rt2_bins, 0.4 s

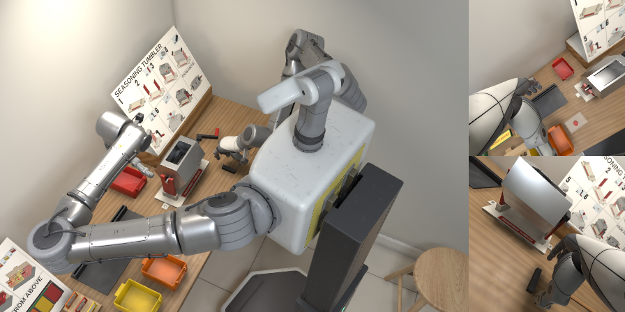R 458 -196 62, 1 -5 -100, 98 21 0, 48, tips 11 7 134, 16 95 135, 7 47 80, -11 44 71. L 510 174 338, -51 -11 -85, -83 -21 52, 104, tips 6 35 118, 25 -136 118, 6 -136 118, -11 -137 114. Base. Camera -232 614 1499, 38 -47 -80, -78 -63 0

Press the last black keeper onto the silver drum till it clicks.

0 128 128 123 128 128 128 136 128 128 128 128 128 128 128 128 128 128 128 128 128 128 128 128 128 128 0 128 128 128 128 128 128 128 128 128 128 128 128 128 128 128
